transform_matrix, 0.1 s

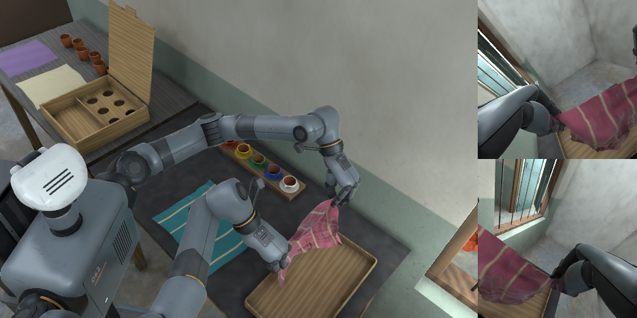R 509 95 1077, 13 12 -98, 84 -53 5, 0, tips 15 43 123, 24 51 125, 6 49 126, -13 47 121. L 637 288 1091, -4 -15 -99, -81 59 -5, 0, tips 15 -42 124, 24 -51 125, 6 -51 127, -13 -47 121. Base. Camera 511 -397 1945, -13 67 -73, 98 20 0
right matrix: 0.520 0.844 0.131 0.509 0.837 -0.534 0.116 0.095 0.168 0.049 -0.985 1.077; gripper: 0.000; thumb: 0.015 0.043 0.123; index: 0.024 0.051 0.125; middle: 0.006 0.049 0.126; ring: -0.013 0.047 0.121
left matrix: -0.588 -0.808 -0.044 0.637 -0.796 0.587 -0.148 0.288 0.145 -0.052 -0.988 1.091; gripper: 0.000; thumb: 0.015 -0.042 0.124; index: 0.024 -0.051 0.125; middle: 0.006 -0.051 0.127; ring: -0.013 -0.047 0.121
base: 0.000 0.000 0.000

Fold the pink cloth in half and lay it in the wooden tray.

right matrix: 0.540 0.834 0.114 0.507 0.830 -0.551 0.092 0.092 0.140 0.045 -0.989 1.081; thumb: 0.019 0.064 0.114; index: 0.023 0.036 0.118; middle: 0.006 0.041 0.121; ring: -0.013 0.048 0.121
left matrix: -0.564 -0.825 -0.040 0.638 -0.813 0.563 -0.146 0.289 0.143 -0.050 -0.988 1.089; thumb: 0.019 -0.066 0.114; index: 0.023 -0.038 0.119; middle: 0.006 -0.041 0.122; ring: -0.012 -0.047 0.121
